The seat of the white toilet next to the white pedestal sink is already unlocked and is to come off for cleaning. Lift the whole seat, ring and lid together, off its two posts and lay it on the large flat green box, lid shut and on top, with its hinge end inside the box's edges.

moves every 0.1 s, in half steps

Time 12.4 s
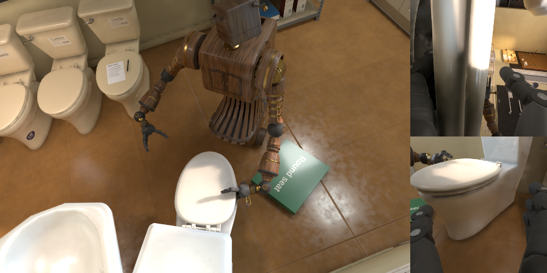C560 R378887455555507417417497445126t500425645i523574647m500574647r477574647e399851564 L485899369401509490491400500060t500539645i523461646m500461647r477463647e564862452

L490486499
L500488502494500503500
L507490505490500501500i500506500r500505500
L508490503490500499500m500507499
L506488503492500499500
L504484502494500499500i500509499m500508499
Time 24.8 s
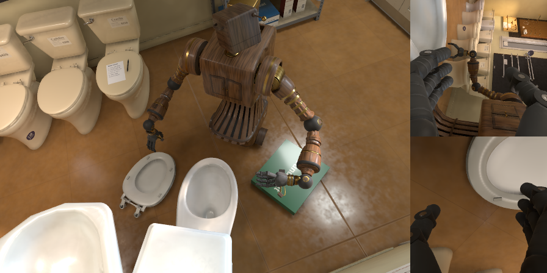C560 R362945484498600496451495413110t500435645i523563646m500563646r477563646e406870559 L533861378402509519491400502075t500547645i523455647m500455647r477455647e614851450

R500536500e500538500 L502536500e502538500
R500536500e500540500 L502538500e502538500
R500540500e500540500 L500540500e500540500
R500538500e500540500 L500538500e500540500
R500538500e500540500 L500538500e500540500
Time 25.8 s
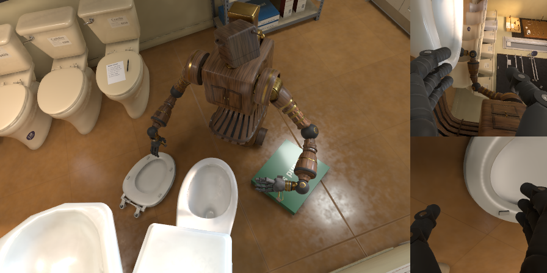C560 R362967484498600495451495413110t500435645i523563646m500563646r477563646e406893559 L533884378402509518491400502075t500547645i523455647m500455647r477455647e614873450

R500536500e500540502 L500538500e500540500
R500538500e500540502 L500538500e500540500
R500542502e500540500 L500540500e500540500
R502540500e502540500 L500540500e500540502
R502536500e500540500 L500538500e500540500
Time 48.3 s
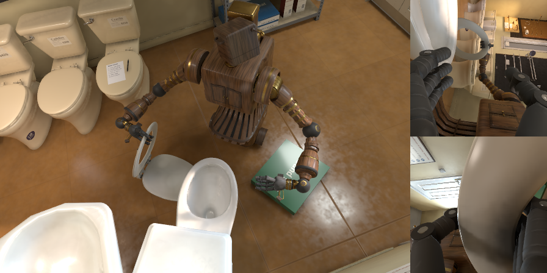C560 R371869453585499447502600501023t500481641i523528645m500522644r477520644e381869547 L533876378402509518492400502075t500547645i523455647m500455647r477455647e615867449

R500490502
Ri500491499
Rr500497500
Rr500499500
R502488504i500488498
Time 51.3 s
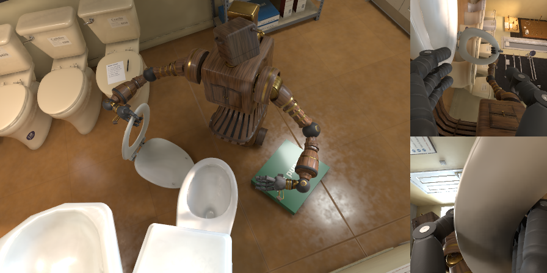C560 R361842472586504449496600501021t500483641i523529645m500522644r477516644e370846563 L533876378402509518491400502075t500547645i523455647m500455647r477455647e615867449

R499466508
R499466506
R499468506
R501470506
R502472504
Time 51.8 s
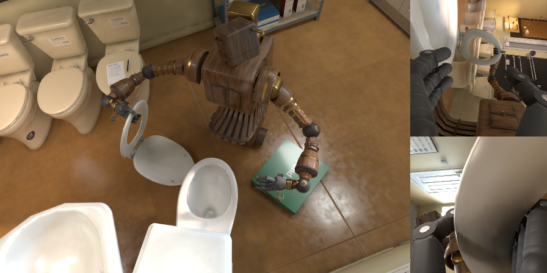C560 R360836474586504449496600501021t500483641i523529645m500522644r477516644e369842565 L533876378402509518491400502075t500547645i523455647m500455647r477455647e615867449

R502472504
R502474504
R504476502
R504480502
hold
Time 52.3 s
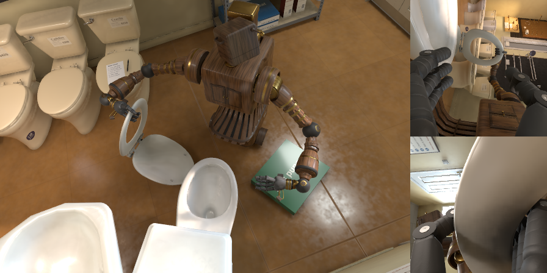C560 R360833474586504449496600501021t500483641i523529645m500522644r477516644e369839566 L533876378402509518491400502075t500547645i523455647m500455647r477455647e615867449

hold
hold
hold
hold
R504486502
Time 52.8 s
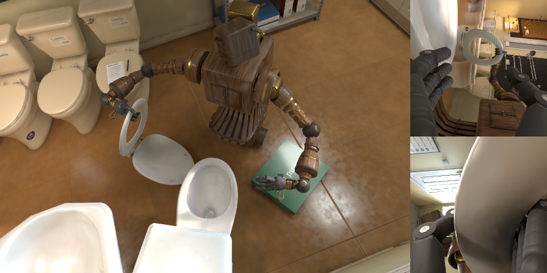C560 R360833474586504449496600501021t500483641i523529645m500522644r477516644e369839566 L533876378402509518491400502075t500547645i523455647m500455647r477455647e615867449

R504484502
hold
hold
hold
R504488502497500508500 L502496502
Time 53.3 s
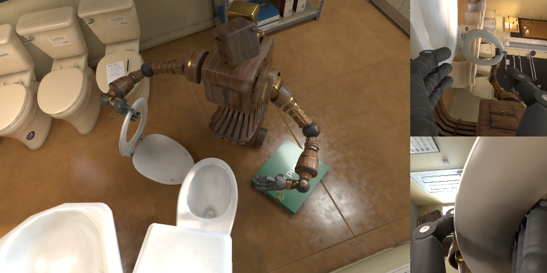C560 R360832474586504449496600501021t500483641i523529645m500522644r477516644e369838566 L533876378402509518491400502075t500547645i523455647m500455647r477455647e615867449

R504482500e500490500 L502492502e500494500
R502474500e500484498 L502484500e500486500
R502466502e500472500 L502476500e498476500
R504458502e500462502 L502468500e498468500
R504452502e500458502 L502462502e500462500
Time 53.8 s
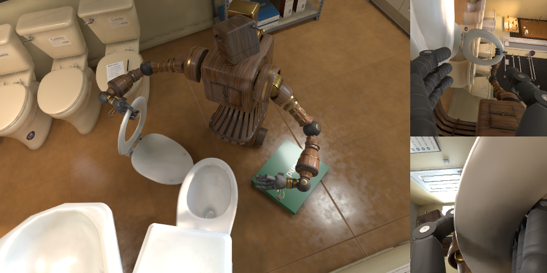C560 R360828474586504449495600500021t500483641i523529645m500522644r477516644e369834566 L533871378402509518491400502075t500547645i523455647m500455647r477455647e616862449

R504446502e498454502 L502454502e504458500
R502442502e498454502 L504452500e504458498
R502450502e498458500 L504460500e500462500
R504452502e500458502 L502462502e498464500
R504454500e500460502 L502464502e498464500
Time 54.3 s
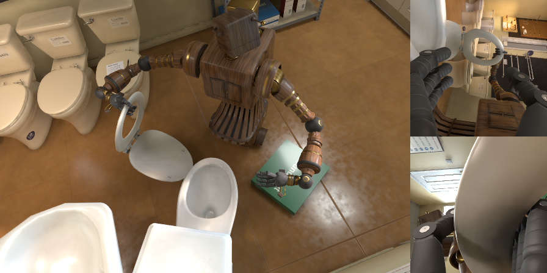C560 R360816474586504449495600501021t500483641i523529645m500522644r477516644e368823567 L533860378402509518491400502075t500547645i523455647m500455647r477455647e616851449

R504454502e500460500 L502464502e498464500
R504456502e500460500 L502466500e498466500
R502456502e500462500 L502466500e498466500
R504454502e500462500 L502464502e500464500
R504456502e500462502 L502466502e500466500
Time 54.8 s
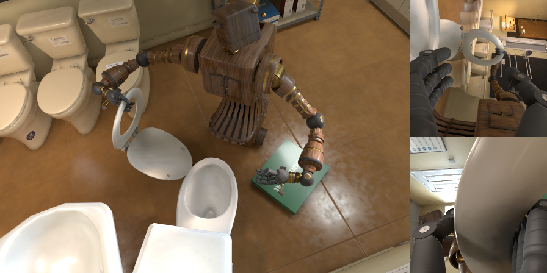C560 R360807474586504449495600500021t500483641i523529645m500522644r477516644e368813566 L533850378402509518491400502075t500547645i523455647m500455647r477455647e616842449

R504456502e500462502 L504466500e500466500
R504458500e500462500 L504466500e498466500
R504454500e500460500 L502464500e498464500
R504452502e500458500 L502462502e498464500
R504452502e500458502 L504462502e500462500
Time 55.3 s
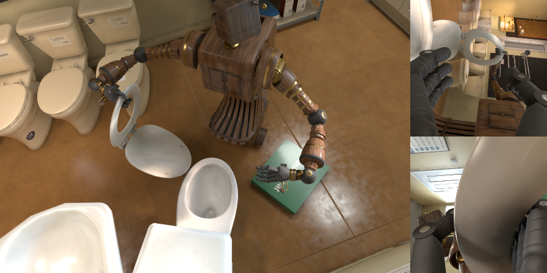C560 R360796474586504449495600500021t500483641i523529645m500522644r477516644e368804566 L533839378402509519491400502075t500547645i523455647m500455647r477455647e616832449

R504456502e500460502 L504466502e498464500
R504456502e500460502 L502466500e498466500
R502454502e500460500 L502464500e500464500
R504452502e500460500 L504462502e500462500
R504452502e500458502 L504462502e500464500
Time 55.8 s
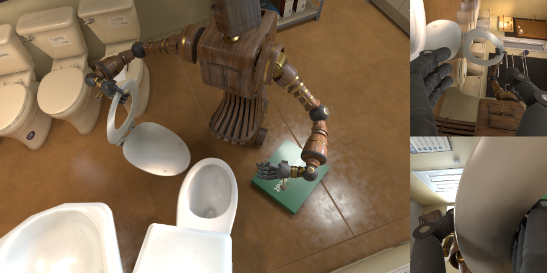C560 R360786474586504449495600500021t500483641i523529645m500522644r477516644e368794566 L533830378402509518491400502075t500547645i523455647m500455647r477455647e616822449

R504454502e500460502 L502464500e498464500
R504456502e500460500 L502464500e498464500
R504454502e500458502 L504462502e500462500
R504454502e500460502 L504464502e500464500
R504454502e500460500 L504466502e498466500
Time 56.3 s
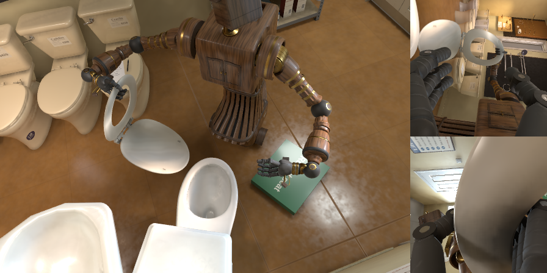C560 R360776474586504449495600500021t500483641i523529645m500522644r477516644e368784566 L533820378402509518491400502075t500547645i523455647m500455647r477455647e616812449

R504454502e500460500 L504466500e498464500
R504452502e500458502 L502462500e498464500
R504454502e500460502 L502462502e500464500
R504454502e500460500 L504464502e500464500
R504454502e500460502 L504464500e500464500
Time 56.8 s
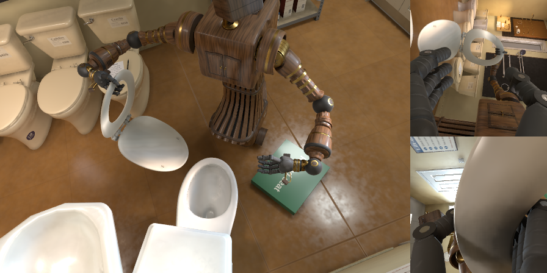C560 R360766474586504449495600500021t500483641i523529645m500522644r477516644e368774566 L533810378402509518491400502075t500547645i523455647m500455647r477455647e616802449

R506456503e500460502 L504466500e498466500
R506464503e500464500 L504472502e496470502
R504472502e502470500 L504482502e494476501
R504480502e502484498 L504490502e494486501
hold
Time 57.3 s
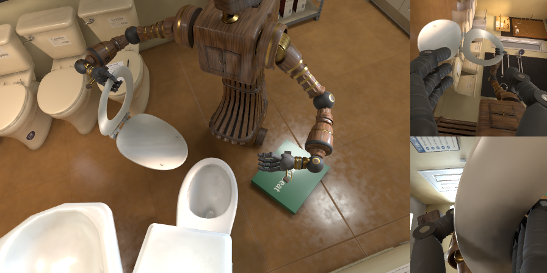C560 R360760474586504449495600500021t500483641i523529645m500522644r477516644e369767566 L533804378402509519492400502075t500547645i523455647m500455647r477455647e615796449

L504498500
hold
hold
hold
R504486500 L502496502
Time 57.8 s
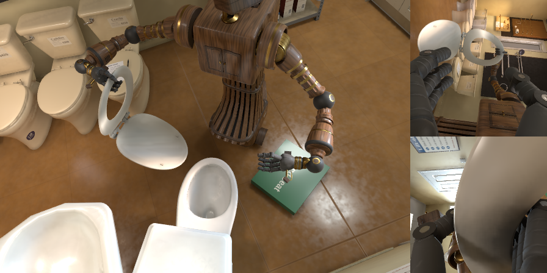C560 R360760474586504449495600500021t500483641i523529645m500522644r477516644e369766567 L533804378402509518491400502075t500547645i523455647m500455647r477455647e616796449

R504480500e500490498 L504490502e500490500
R504472502e500478500 L504480500e500482500
R504464504e500468502 L504472500e498474500
R504456502e500462502 L504466502e500466500
R504448502e498456502 L504458502e502460500
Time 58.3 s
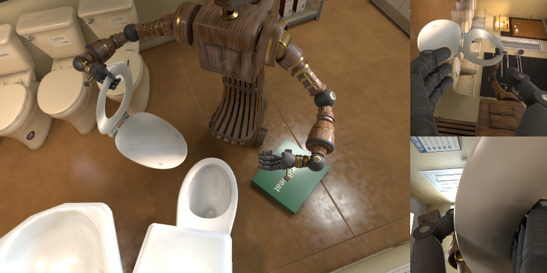C560 R360755474586504449496600500021t500483641i523529645m500522644r477516644e369761566 L533798378402509518491400502075t500547645i523455647m500455647r477455647e616790449

R506442503e498452502 L504452502e504458498
R506446503e498456502 L504456502e502460500
R506452503e500458500 L504462502e500464500
R504454502e500460500 L504464502e498464500
R504454502e500460500 L504464502e498464500
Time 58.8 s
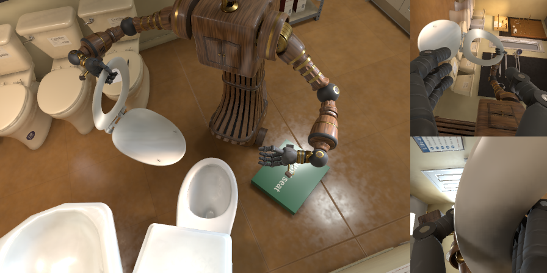C560 R360744474586504449495600500021t500483641i523529645m500522644r477516644e368751566 L533788378402509518491400502075t500547645i523455647m500455647r477455647e616779449

R504454502e500460502 L504464502e498466500
R506456503e500460502 L504464500e498466500
R506454503e500460502 L504464500e498466500
R504454502e500460500 L504464502e500466500
R504456502e500462500 L504466502e498466502
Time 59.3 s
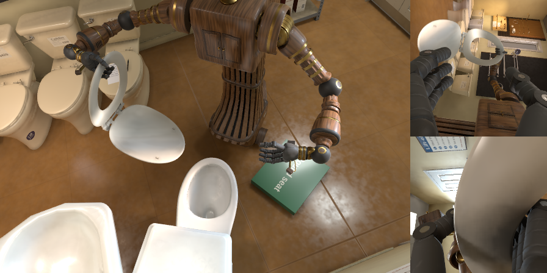C560 R360733474586504449495600500021t500483641i523529645m500522644r477516644e368741566 L533777378402509519491400502075t500547645i523455647m500455647r477455647e616770449

R506456503e500460500 L504466502e498464500
R506454503e500458502 L504464502e498464500
R506452503e500458502 L504462502e500462500
R506450503e500458502 L504460502e500462500
R504450502e500458502 L504460500e500462500
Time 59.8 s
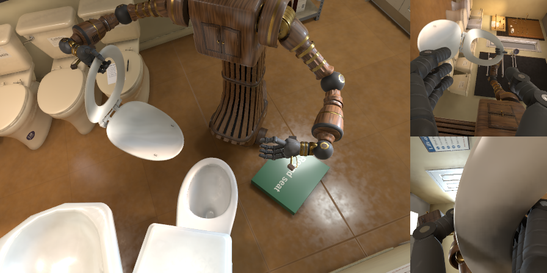C560 R360724474586504449495600500021t500483641i523529645m500522644r477516644e368731567 L533767378402509518491400502075t500547645i523455647m500455647r477455647e616759449

R504452502e500458500 L504462500e500462500
R506454503e500458502 L504462502e498462500
R506452503e500458502 L506462503e500462500
R506452505e500458502 L506464503e500464500
R506456505e500462502 L504468502e498466500
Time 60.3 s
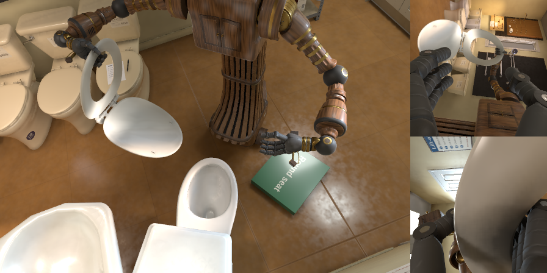C560 R360713474586504449495600500021t500483641i523529645m500522644r477516644e368721567 L533757378402509519491400502075t500547645i523455647m500455647r477455647e616749449

R506458503e500462500 L504468502e498466500
R504454502e500460500 L504462500e500464500
R504454502e500460500 L504462502e500464500
R506454503e500460500 L506462503e500464500
R506456503e500460502 L506466503e498466500
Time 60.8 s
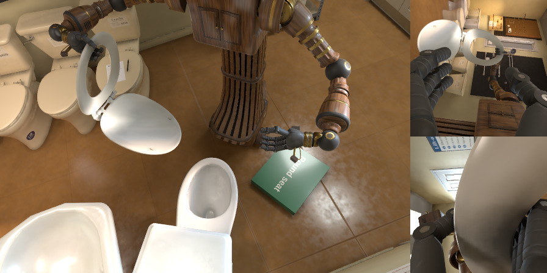C560 R360704474586504449495600500021t500483641i523529645m500522644r477516644e368711566 L533747378402509519491400502075t500547645i523455647m500455647r477455647e616740449

R506454503e500460502 L504464502e498464500
R506452503e500458502 L504462502e498464500
R506454503e500458502 L506464503e498464500
R506452503e500458502 L506464503e498464500
R506454503e500460500 L506464503e498464500
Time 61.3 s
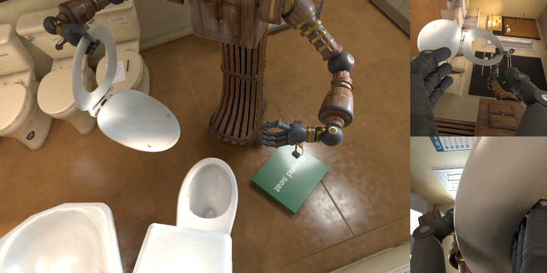C560 R360695474586504449495600500021t500483641i523529645m500522644r477516644e368701566 L533738378402509519491400502075t500547645i523455647m500455647r477455647e616730449

R506458505e500460500 L504468500e496466500
R506468505e500466502 L504476500e494472501
R506476503e500478500 L504486502e496482502
Re500492500 L506494503e500492502
Le500498500
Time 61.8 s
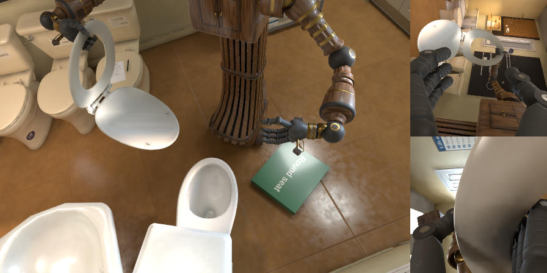C560 R360689474586504449495600500021t500483641i523529645m500522644r477516644e369695566 L533732378402509518492400502075t500547645i523455647m500455647r477455647e615724449

hold
hold
hold
hold
L504500500498500500500
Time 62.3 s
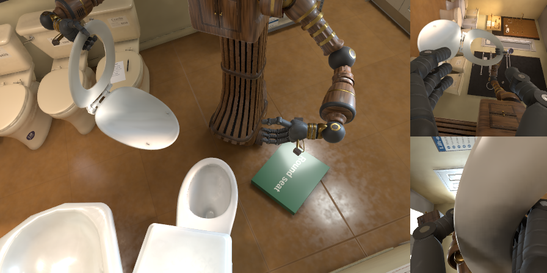C560 R360689474586504449495600500021t500483641i523529645m500522644r477516644e369695567 L533732378402509518491400502075t500547645i523455647m500455647r477455647e615724449

L502504498496498498500
L500510496494496497500
L498514496490494497500
L497518494489494495500
L495522489485492494500
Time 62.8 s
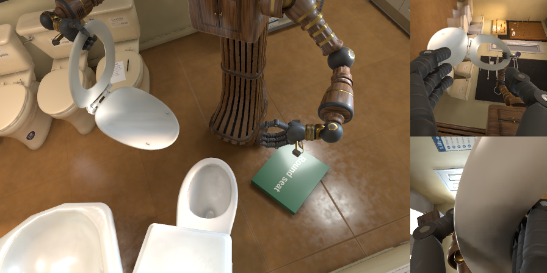C560 R360689474586504449495600500021t500483641i523529645m500522644r477516644e369695567 L531737376402514513487401510075t500547645i523455647m500455647r477455647e615725450

L493526487483492492500
L494530485479490490500
L494532481475490489500
L496534479473490489500
L497536477471488487500
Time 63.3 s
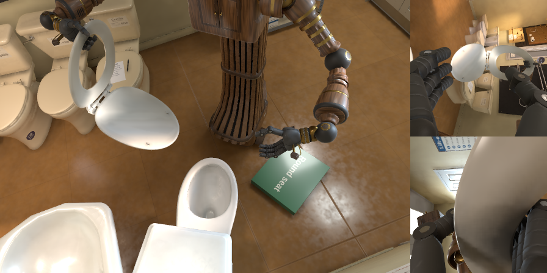C560 R360689474586504449495600500021t500483641i523529645m500522644r477516644e369695567 L528746370403526499475408530075t500547645i523455647m500455647r477455647e613728451

L497538475468488484500
L497538473464488482500
L499536470460488481500
L502536468458488481500
L504532466454488479500
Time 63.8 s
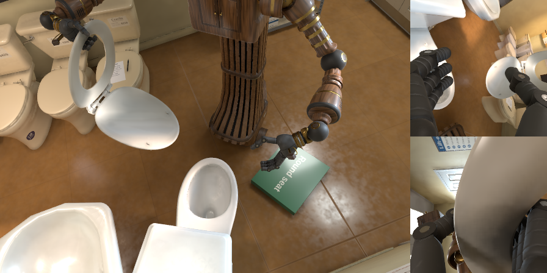C560 R360689474586504449495600500021t500483641i523529645m500522644r477516644e369695567 L527757361409537479458427554075t500547645i523455647m500455647r477455647e610731454

L506528464450488476500
L508524463449488474500
L508516463447490472500
L508508465443490471500
L512502465439490469500
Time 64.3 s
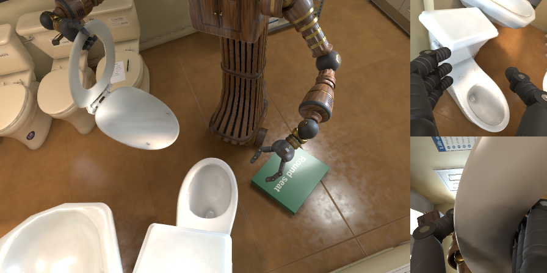C560 R360689474586504449495600500021t500483641i523529645m500522644r477516644e369695567 L528763350423540450438476575075t500547645i523455647m500455647r477455647e607736458

L512494467437492467500
L512482469438492465500
L513472473434492462500
L513464477430492460500
L512456479429492456500
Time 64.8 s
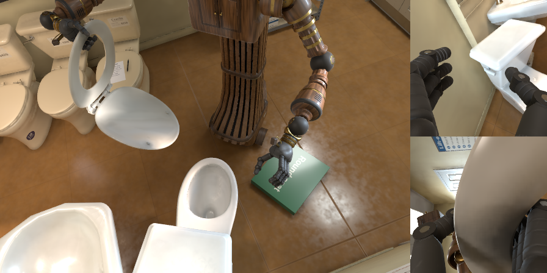C560 R360689474586504449495600500021t500483641i523529645m500522644r477516644e369695567 L530757341440524424437546563075t500547645i523455647m500455647r477455647e603741463

L514448481425492449500
L514442487424492445500
L511440493424490443500
L508440499424488441500
L504438504424486439500
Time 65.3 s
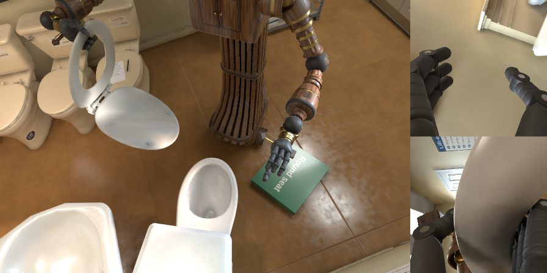C560 R360689474586504449495600500021t500483641i523529645m500522644r477516644e369695567 L533739337452488413483598496075t500547645i523455647m500455647r477455647e599744465

L496438514424486439500
L489442523424484439500
L484444532426484441500
L479448540426484443500
L472454547426482445500
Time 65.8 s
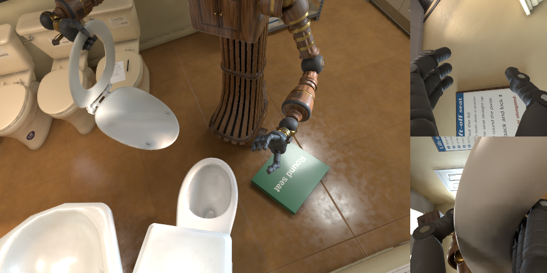C560 R360689474586504449495600500021t500483641i523529645m500522644r477516644e369695567 L527723345448456426540564434075t500547645i523455647m500455647r477455647e595747466

L468460553426482447500
L463466558425484449500
L461476562425484451500
L460486566425486453500
L458492568426486457500
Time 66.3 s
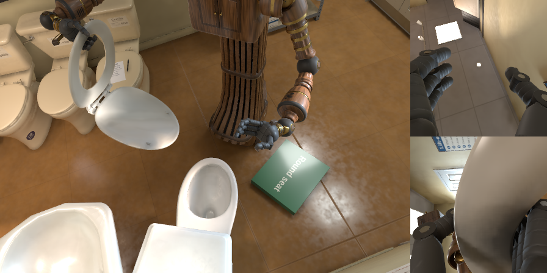C560 R360689474586504449495600500021t500483641i523529645m500522644r477516644e369695567 L514716363433441456564483425075t500547645i523455647m500455647r477455647e591749466

L458500570428488462500
L460508570429492466500
L462516570431494468500
L464524568433494470500
L468528565434496474500
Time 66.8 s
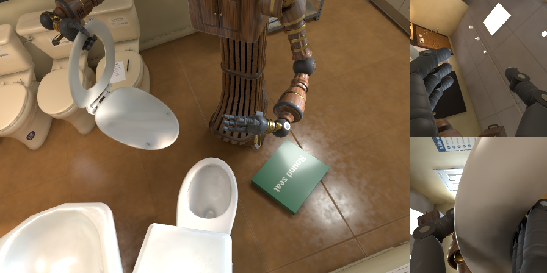C560 R360689474586504449495600500021t500483641i523529645m500522644r477516644e369695567 L501721382417446488554424464075t500547645i523455647m500455647r477455647e587750467

L473532563436500477500
L477536560440502479500
L480538556442502481500
L484540555445504484500
L488540551449508486500
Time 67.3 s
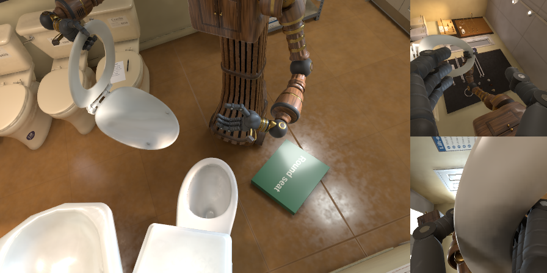C560 R360689474586504449495600500021t500483641i523529645m500522644r477516644e369695567 L494733399408463516539408512075t500547645i523455647m500455647r477455647e584752468

L491540547453508489500
L495538542457508491500
L498538538461510491500
L500536534463510492500
L502532532467510492500
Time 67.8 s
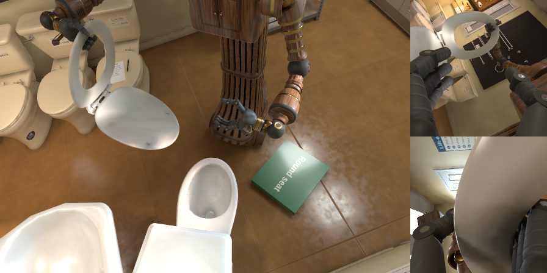C560 R360689474586504449495600500021t500483641i523529645m500522644r477516644e369695567 L492744410408482535533416544075t500547645i523455647m500455647r477455647e581752468

L505530529472510495500
L505526525474510495500
L506524521478508496500
L506520519482508498500
L506516515486506498500
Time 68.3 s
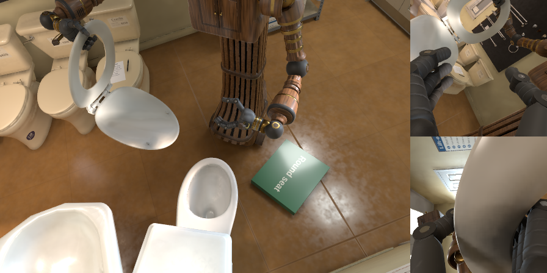C560 R360689474586504449495600500021t500483641i523529645m500522644r477516644e369695567 L492751415411493544534425557075t500547645i523455647m500455647r477455647e580753468

L507510511488506499500
L507508509490504499500
L505504507494502499500
hold
hold
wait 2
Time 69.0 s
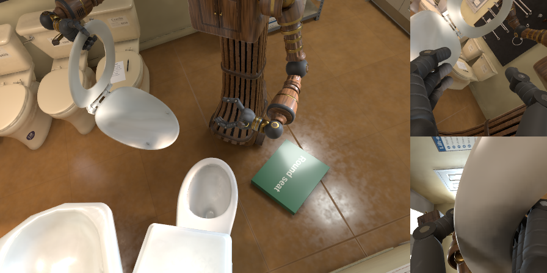C560 R360689474586504449495600500021t500483641i523529645m500522644r477516644e369695567 L492753417412497547535429561075t500547645i523455647m500455647r477455647e579753468

L506498503
L508496503
L508496503
hold
L506498503
hold
Lt500502500i500497500m500497500r500497500
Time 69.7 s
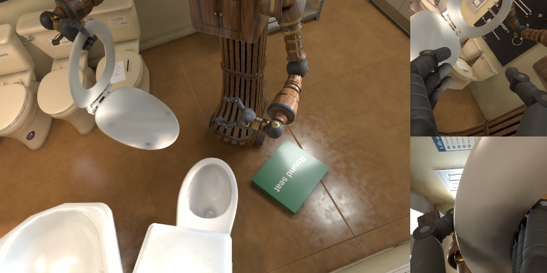C560 R360689474586504449495600500021t500483641i523529645m500522644r477516644e369695567 L493753417412497547535429561075t500547645i523455647m500455647r477455647e580753468

R508490501 Lt500511500i500489500m500489500r500489500
R510492497 Lt500514500i500486500m500486500r500486500
R513494495 Lt500512500
R515496494
R517498492499502506500 Lt500504500
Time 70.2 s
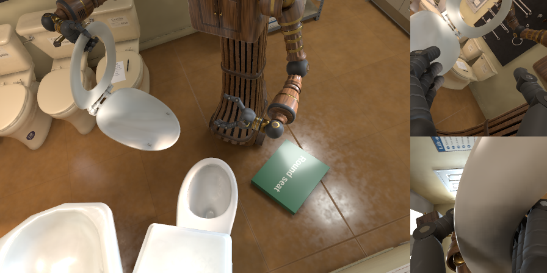C560 R362690472586504449495600501021t500483641i523529645m500522644r477516644e369696566 L493753417412497547535429561102t500560645i523441647m500441647r477441647e580753468

R519498490 Lt500502500
R521498488497502506500 Lt500501500i500499500
R526502487
R526504483499502506500
R528504481
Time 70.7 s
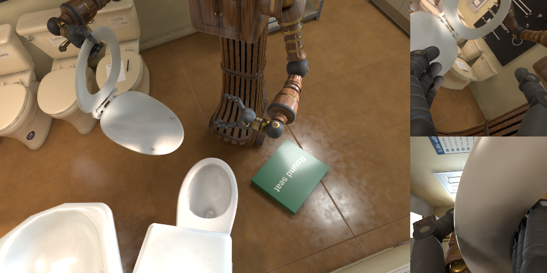C560 R367693468585504447496600501021t500483641i523529645m500522644r477516644e370698567 L493753417412497547535429561103t500562645i523440647m500441647r477441647e580753468

R531506479497502506500
R535508478497504506500
R537510476
R539512474499504508500
R540514470
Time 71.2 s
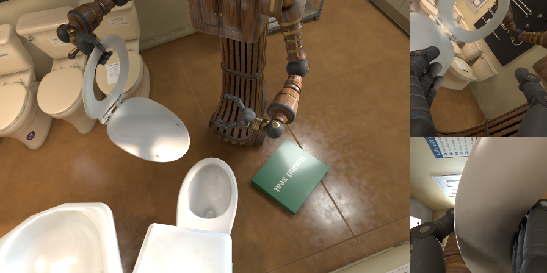C560 R375698461584504445496600500021t500483641i523529645m500522644r477516644e372704565 L493753417412497547535429561103t500562645i523440647m500441647r477441647e580753468

R542516471499504506500
R546516467497504506500
R550518467497504506500
R552520466499504506500
R554522464499504506500
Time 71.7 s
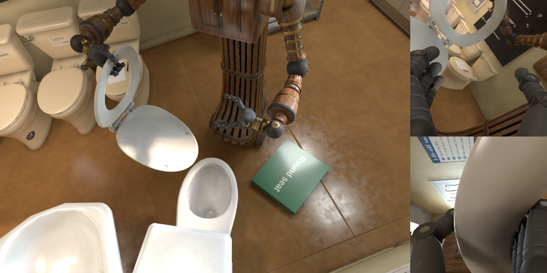C560 R388707450582504442496600501021t500483641i523529645m500522644r477516644e377716561 L493753417412497547535429561103t500562645i523440647m500441647r477441647e580753468

R554522464499506506500
R554524466499506508500
R554526466499506508500
R554526466499506506500
R554526466499506506500
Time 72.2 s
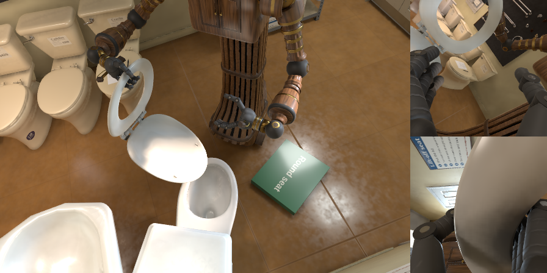C560 R401716440579504438496600501021t500483641i523529645m500522644r477516644e388731554 L493753417412497547535429561103t500562645i523440647m500441647r477441647e580753468

R556526466499506508500
R556526466499506508500
R556524466499506506500
R558522466499506506500
R558520466499506508500
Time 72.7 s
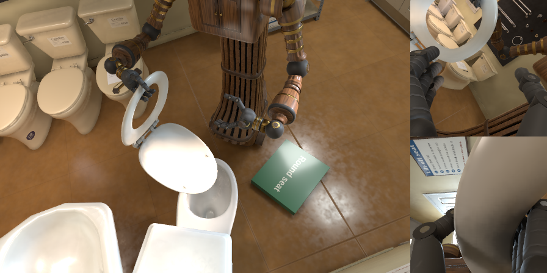C560 R417727428575503434496600501021t500483641i523529645m500522644r477516644e404745545 L493753417412497547535429561103t500562645i523440647m500441647r477441647e580753468

R558516468499504508500
R558514470499504506500
R556512470499504506500
R554510472499504506500
R549506475499504506500
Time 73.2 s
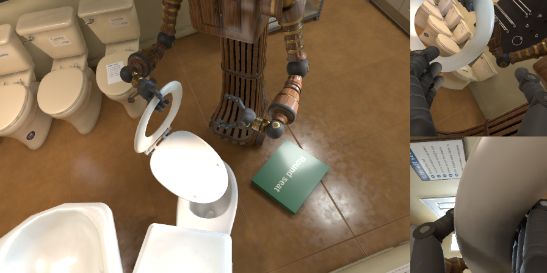C560 R432734418572503431496600500021t500483641i523529645m500522644r477516644e422754535 L493753417412497547535429561103t500562645i523440647m500441647r477441647e580753468

R547504477499504508500
R545504479499504508500
R542502481
R538500482499504506500
R536498484 L502498504
